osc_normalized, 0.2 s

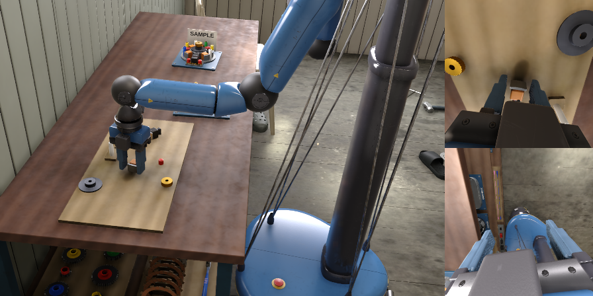R 178 -493 108, 0 0 -100, -94 -33 0, 94. L 523 321 31, 0 0 -100, 99 -14 -1, 42. Base. Camera 110 1288 783, 14 -82 -55, -98 -21 5

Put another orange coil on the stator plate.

[0.000, 0.000, 0.000, 0.000, 0.000, 0.000, -1.00, -0.001, 0.000, 0.005, 0.000, 0.000, 0.000, 0.95, 0.000, 0.000, 0.000]
